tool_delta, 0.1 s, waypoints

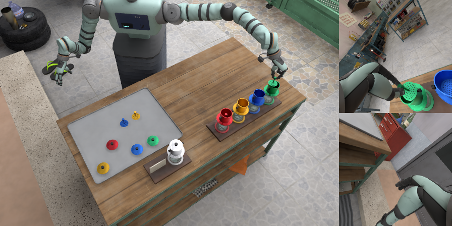R -606 1166 1053, 0 100 0, -44 0 -90, 81, tips 13 -10 103, 18 89 104, 3 90 105. L 537 991 908, -1 100 0, -87 -1 50, 2, tips 13 -28 105, 13 -48 106, 6 -38 53. Base. Camera 1961, 0 82 57, 100 0 0

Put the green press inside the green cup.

R500500500500500500500 L486486506500499496498t501488497i502511496m500500500 B499501500
